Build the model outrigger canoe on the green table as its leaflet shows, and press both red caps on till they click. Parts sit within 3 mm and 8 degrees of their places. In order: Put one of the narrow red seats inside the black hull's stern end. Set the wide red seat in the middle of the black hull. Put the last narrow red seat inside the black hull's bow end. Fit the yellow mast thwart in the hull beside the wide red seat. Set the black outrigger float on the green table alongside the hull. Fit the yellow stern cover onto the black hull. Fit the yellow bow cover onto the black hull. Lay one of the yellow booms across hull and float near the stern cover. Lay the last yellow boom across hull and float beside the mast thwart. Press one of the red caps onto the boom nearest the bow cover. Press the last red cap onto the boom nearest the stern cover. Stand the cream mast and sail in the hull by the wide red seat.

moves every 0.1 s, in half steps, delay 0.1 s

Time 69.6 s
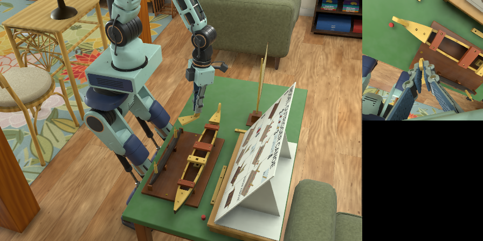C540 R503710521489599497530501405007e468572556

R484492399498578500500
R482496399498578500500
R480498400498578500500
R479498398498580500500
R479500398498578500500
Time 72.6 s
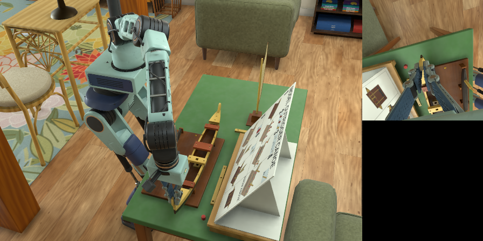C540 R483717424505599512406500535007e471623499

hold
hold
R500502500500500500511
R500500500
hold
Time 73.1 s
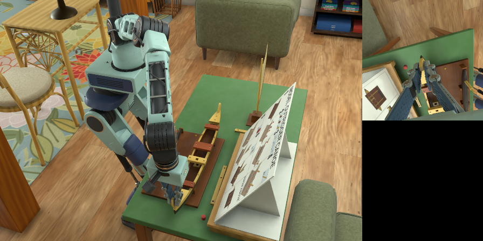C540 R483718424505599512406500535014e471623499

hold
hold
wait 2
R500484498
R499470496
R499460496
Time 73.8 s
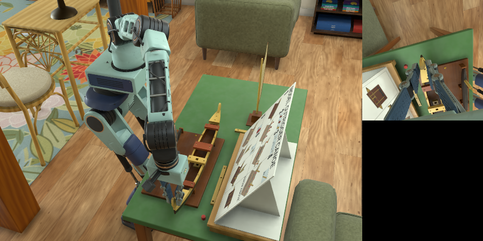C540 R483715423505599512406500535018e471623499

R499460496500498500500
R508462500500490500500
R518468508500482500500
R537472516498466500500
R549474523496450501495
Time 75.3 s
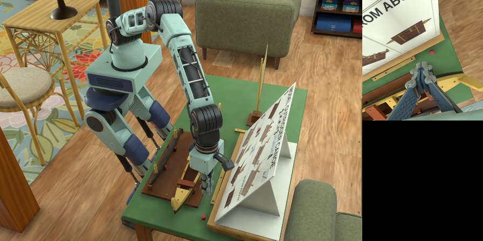C540 R508724436500600501450501413000e481614509

R507548502500468500500
R504534499500484500500
R502518500
hold
hold
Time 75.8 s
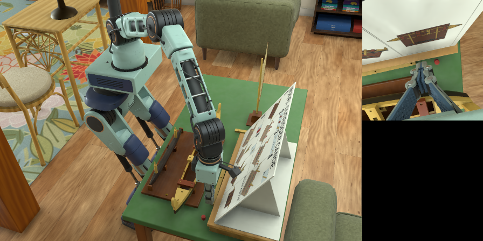C540 R510734436500600501469501405000e481620506

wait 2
R500510500
R500520500
R500534500
R500538500
R500534498
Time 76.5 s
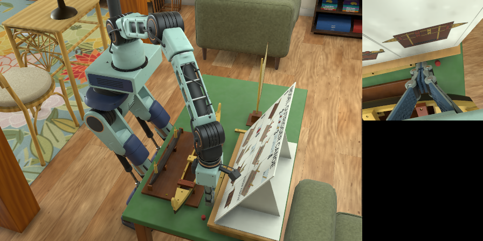C540 R510738436500600501469501405000e482623505

R500526500
R501514506
R503504514
R506498517
R508500523
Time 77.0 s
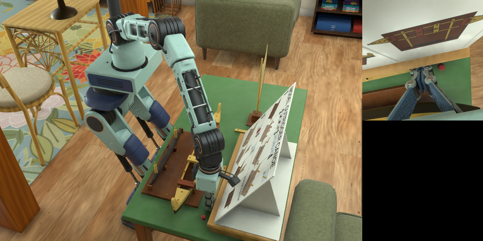C540 R510744437500600501469501405000e482625504

R511500528
R512500534
R510500534
R510500534
R510500535500500500500
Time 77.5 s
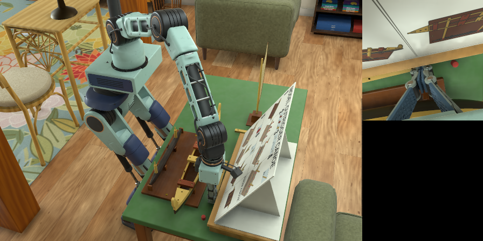C540 R513744445500600500469500405000e485620508

R510500534
R512498534
R512500532
R509500529
R508500525
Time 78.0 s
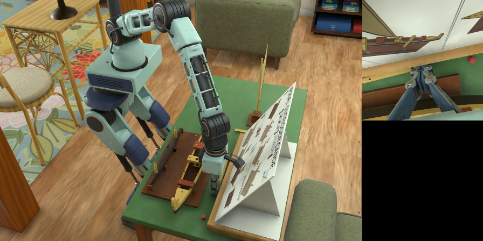C540 R516744454500600500469500405000e487615512

R507500521
R506500515
R502500508
hold
hold
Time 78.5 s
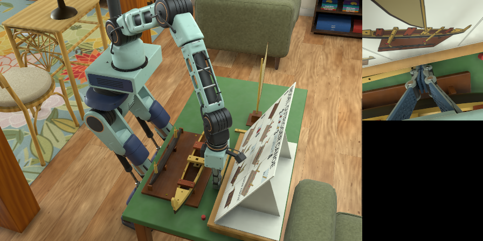C540 R517744459500600500469500405000e488613515

R501500506
R503500514
R508500523
R509500529
R510500533
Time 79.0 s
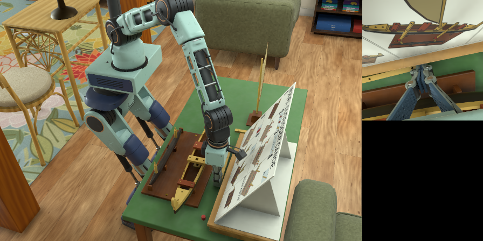C540 R518744463500600500469500405000e489612516

R512500534
R513500536
R511500536
R511500536
R513498536e514490523
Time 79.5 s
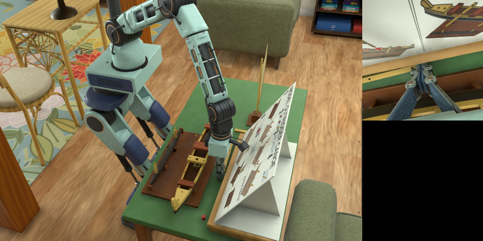C540 R521744472500600500469500405000e491608521

R512500532
R509500529
R506500525
R506500517
hold
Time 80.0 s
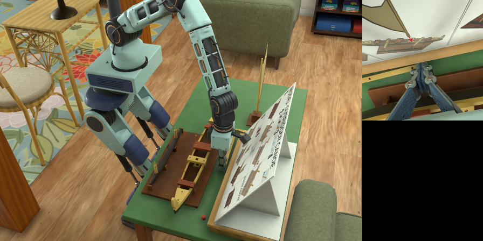C540 R524744480500600500469500405000e494606526

hold
R500500500
hold
R500498500
R499486496
R499472494
R496462493
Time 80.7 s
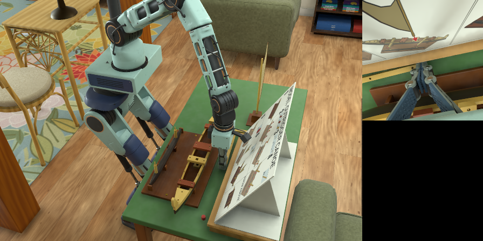C540 R524743480500600500469500405000e494605526

R497454497500494500500
R501444514501478504500
R509438537502462508510
R520440557501444514509
R526448564500430518518
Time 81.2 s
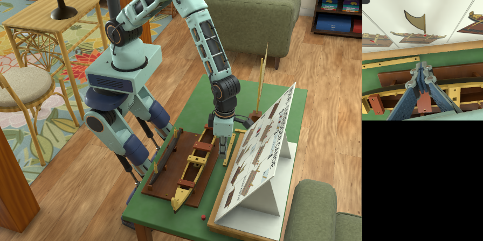C540 R524729483498600501484500401000e490596532

R534456564497424521500
R537464561495424522517
R542478562493426520500
R542496562490424519500
R537516569486424518500
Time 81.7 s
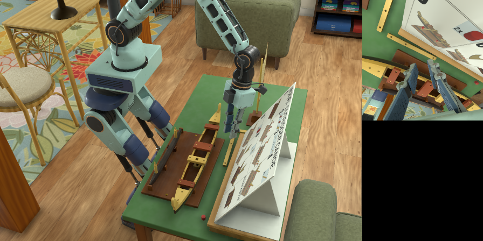C540 R533718500483598490550500414026e494591547

R526532574483426514500
R517542576484432510500
R510546574487444507500
R505544563493466504500
R501540547496484501500
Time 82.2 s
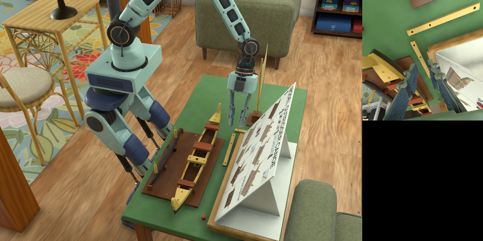C540 R540727520486592464593500463026e501592565

R500528525498496500500
R498520509e514512513
Re508506506
hold
R500500500
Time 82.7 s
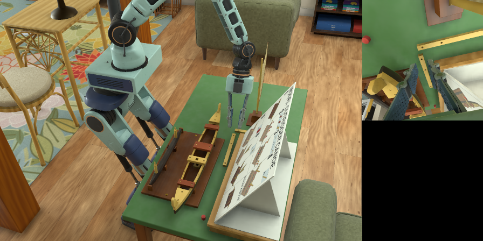C540 R539734526488591461595500469026e506596572

hold
R500502498
R499508496
R496518493
R495530487
R496536484
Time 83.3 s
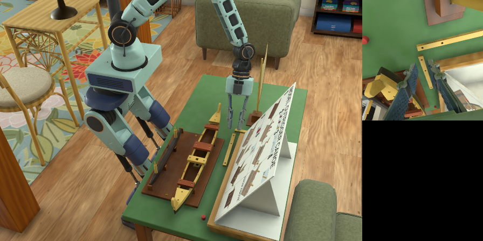C540 R539736525487591462595500469026e507597571

R497532486
R498524490
R497512495502500500500
R498504499
hold
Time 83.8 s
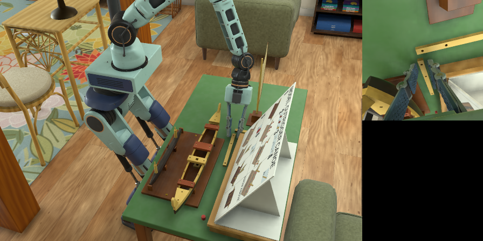C540 R538743522487592462595500469026e511602569

R500500500500498500474
hold
R500500500
hold
hold
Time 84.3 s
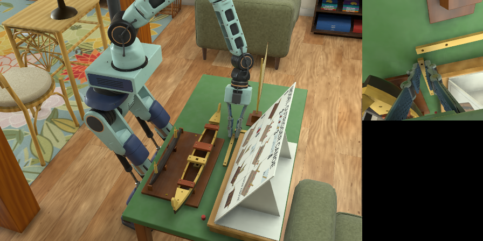C540 R538743522488592462595500470013e510602569

hold
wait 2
R501488504
R502472510
R503448514
R502432516500502500500
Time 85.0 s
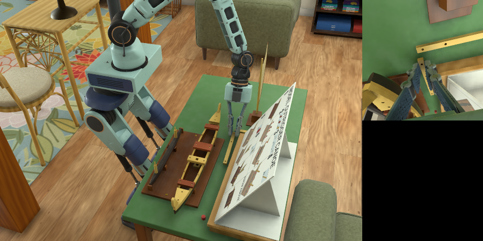C540 R538740523488592462595500470013e509600570

R497410515500508500500
R487396507500518502500
R476402494500540502500
R467418481500562502500
R462440472499574502500
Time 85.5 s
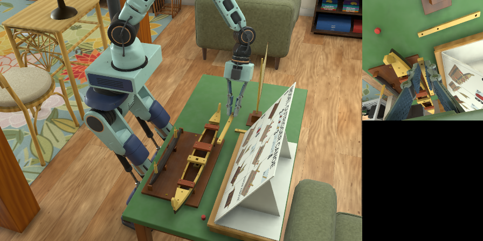C540 R536716526483592465590500456013e495585570

R461454466499576502500
R459466460500576502500
R460476456500576500500
R463490449500576500500
R466504446500574500500
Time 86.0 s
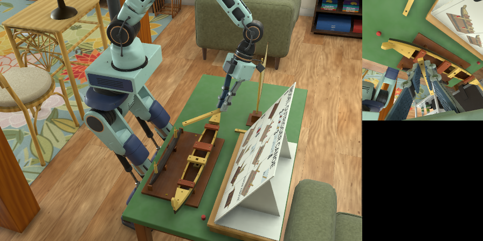C540 R525704516463592485540501408013e493585562

R470520444500574500500
R472534445498570500500e526544448
R480546460498556500500
R490552478498540500500
R496544491498524500500
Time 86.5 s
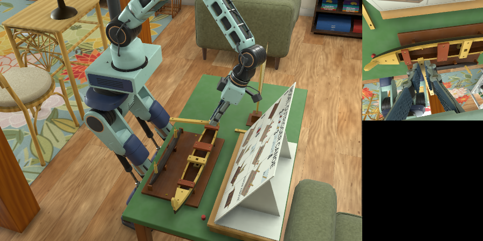C540 R518711503461591511476501403013e499595548

R500534498
R500518502
R500506502500500498500
hold
hold
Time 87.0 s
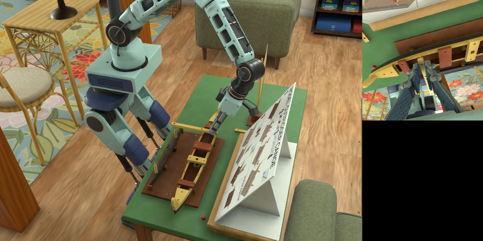C540 R518718502462591514466500406013e501599545

R500506500
R500514500
R501518498
R502518500
R500518500
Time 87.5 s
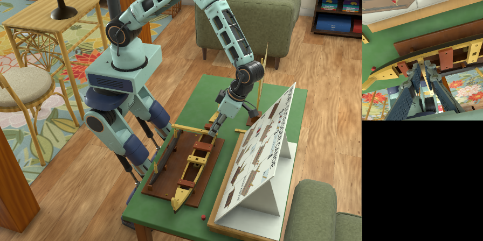C540 R518720502462592514465500406013e502601544

R500516500
R500510500
hold
hold
R500500500500500500511
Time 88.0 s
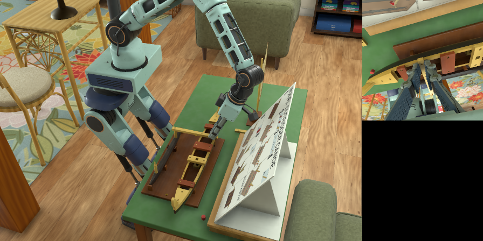C540 R518724502462592514465500406013e503602544

hold
hold
hold
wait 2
R500488500
R502478501
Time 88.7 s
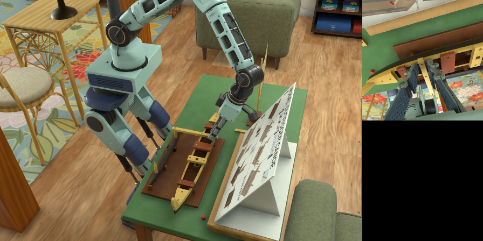C540 R518724502462592514465500406024e503602544

R510478506
R520484514500500498500
R539484525499500494500
R557480538495500487506
R578480551490498476500
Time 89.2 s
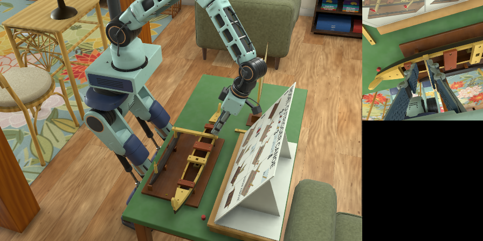C540 R523718505464592514465501406024e502599546

R593484562488498468508
R601496568487498462500
R600512564489500464500
R591530552491500471500
R575546531494500483500
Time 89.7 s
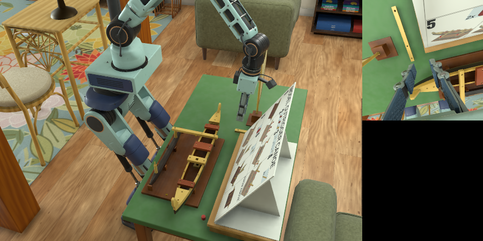C540 R547716521492600503466500406035e498591558

R561562512498500490500
R542568496
R522556490
R508538492
R501520496
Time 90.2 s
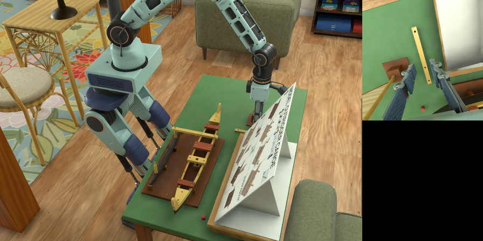C540 R561731524500600500466500406035e507601558

hold
R500500500
hold
R500502500
R500510500
R500520500
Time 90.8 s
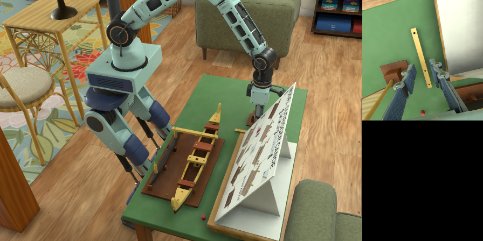C540 R562734524501600500466500406035e508603557

R500532498e514520499
R500538498e516524498
R500536500
R500526502
R500514500
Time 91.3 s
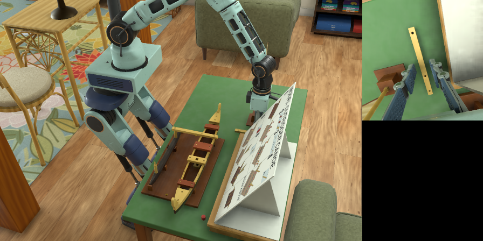C540 R562742524500600500466500406035e512608556

hold
hold
R500498500500500500465
hold
R500500500
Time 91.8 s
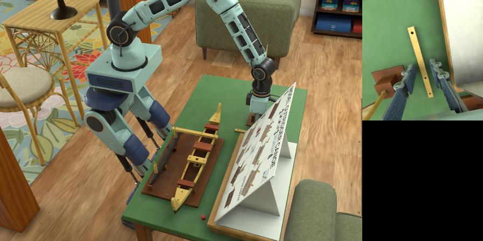C540 R562743524500600500466500406032e512609556

hold
hold
hold
hold
hold
R500490500
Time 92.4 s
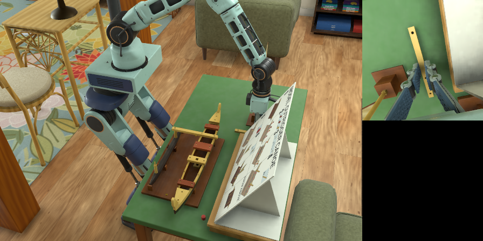C540 R562743524500600500466500406012e512609556

R499480502500502500500
R490470511500508500500
R482464519500516500500
R470448528500528500500
R459434533500540502500
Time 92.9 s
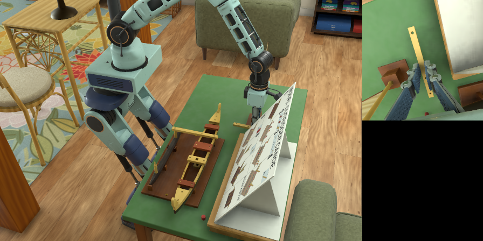C540 R559736527501600500458501409012e510603558

R446420530500556502500
R433414522500568502500
R427420503502572501500
R426428483502576501500
R429440462500578502500
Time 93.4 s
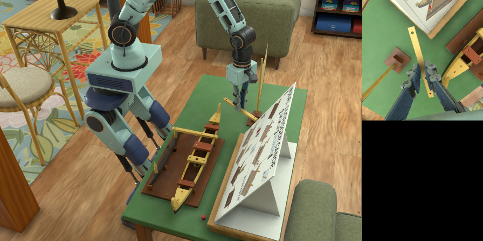C540 R542715531501600500415501447012e495585570

R432452449500578502500
R434464440500578502500
R439470435500576502500
R440476432500576502500
R444482431498576500500e504504493
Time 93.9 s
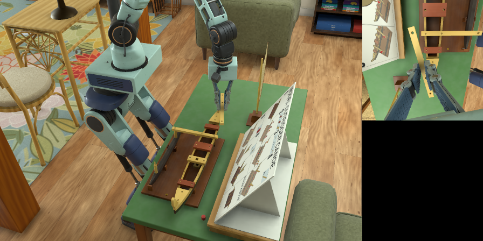C540 R524704516501600501402501517012e485578570

R446488429498576500500
R444490429500576502500
R443492425500576500500
R442496424498576500500
R440500422498576500500
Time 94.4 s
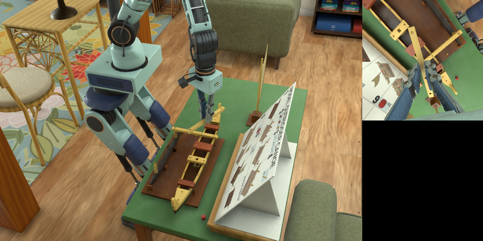C540 R509701496501600501438500579012e487580565

R437506421498576500500
R434512415500576500500
R431520412500574500500
R432532416498568500500
R439542426498558500500
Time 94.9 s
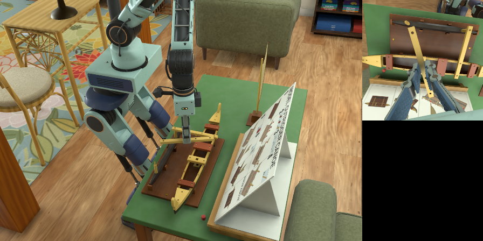C540 R492704473501600501505499600012e494589551

R459550448498544500500
R476556469498530500500
R488548486498516500500e515532478
R497536497
R500518500
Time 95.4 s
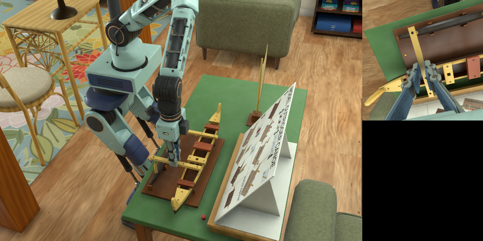C540 R483717463501600501536499593012e498601536

hold
R500500502
hold
hold
hold
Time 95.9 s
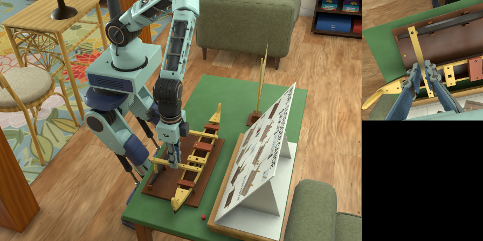C540 R484719463501600500535499594012e498602536

R502506500
R502514501
R500518502
R500518502
R500518500
R500516500
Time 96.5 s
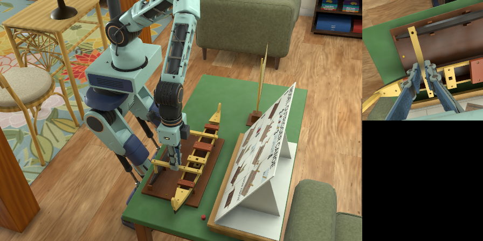C540 R484722464501600500535499594012e499603535

R500510500
hold
hold
R500500500500500500512
hold
